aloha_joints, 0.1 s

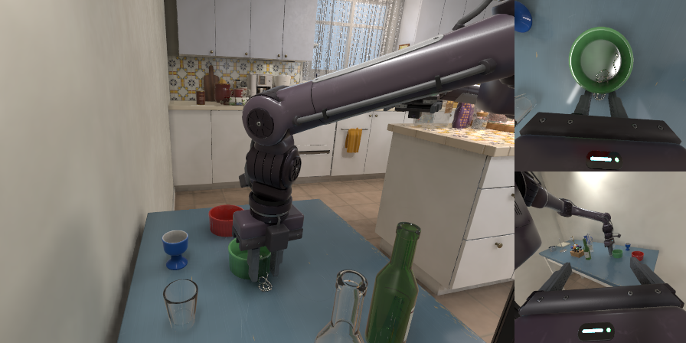R joints -38 46 18 143 -52 27 -141, 284 -66 294, 16 98 -11, 99 -16 -4, 110. L joints 43 71 -61 78 -66 -7 -127, 444 477 29, 7 -6 -100, -61 -80 1, 31. Torso joints 784. Camera 248 856 354, 47 -83 -31, -86 -50 3
[0.744, 1.244, -1.067, 1.361, -1.161, -0.117, -2.210, 0.28, -0.656, 0.802, 0.311, 2.490, -0.909, 0.466, -2.458, 1.00, 0.784]

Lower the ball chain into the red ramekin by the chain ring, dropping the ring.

[0.746, 1.241, -1.068, 1.358, -1.163, -0.119, -2.210, 0.28, -0.654, 0.802, 0.309, 2.488, -0.908, 0.466, -2.458, 1.00, 0.784]
